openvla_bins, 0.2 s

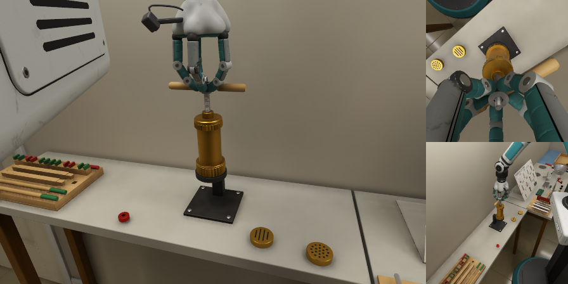R -15 -114 546, 5 90 42, 32 -42 85, 22, tips 0 -15 144, 15 -7 145, 13 16 146, -13 16 146, -15 -7 145. Base. Camera 433, -5 -90 -42

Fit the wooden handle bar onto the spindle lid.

128 128 128 128 128 128 13 128 125 130 134 123 133 138 137 135 118 137 136 120 123 133 128 128 128
